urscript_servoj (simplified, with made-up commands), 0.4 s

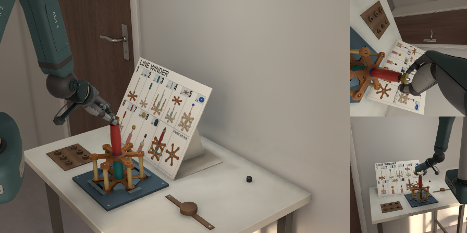R joints -45 29 141 -44 -56, 405 318 976, 68 -3 -73, 6 100 2, 20, tips 15 22 124, 15 70 125, 6 44 68. Torso joints 716. Camera 184 -971 1538, 28 87 -40, 95 -31 -3
servoj([-0.7854, 0.4997, 2.4598, -0.7732, -0.9798])
rq_move(203)
set_thumb([0.015, 0.022, 0.124])
set_index([0.015, 0.070, 0.125])
set_middle([0.006, 0.044, 0.068])
set_torso([0.716])

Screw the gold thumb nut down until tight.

servoj([-0.7994, 0.5814, 2.5081, -1.0299, -1.1578])
set_middle([0.006, 0.043, 0.073])
